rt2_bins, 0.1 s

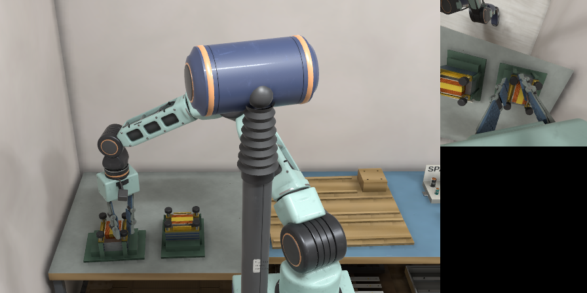R 385 445 98, -1 0 -100, -49 87 0, 29. Base. Camera -963 244 1170, 85 -4 -52, -6 -100 -1

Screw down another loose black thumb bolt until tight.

0 128 128 128 129 128 151 233 128 128 128
